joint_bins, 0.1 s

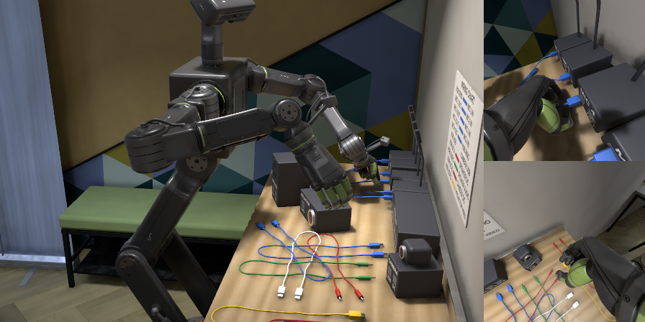R joints 93 96 -82 126 -108 71 -82, 417 -393 290, 29 46 -84, 60 -77 -22, 19, tips 15 30 125, 21 64 125, 4 64 125, -12 65 122, -27 67 109. L joints 72 43 -106 93 -146 87 -17, 533 321 29, 42 0 -91, -3 -100 -1, 10, tips 17 -29 106, 17 -66 108, 6 -43 74, -10 -40 65, -22 -39 59. Torso joints 460. Base. Camera 440 -1563 794, -20 92 -35, 98 21 0

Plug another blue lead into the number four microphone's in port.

128 128 128 128 128 128 128 53 128 128 128 128 128 128 128 128 128 128 128 128 128 128 128 128 128 128 128 128 128 128 17 128 125 129 129 132 128 128 128 128 128 128 128 128 128 128 128 128 128 128
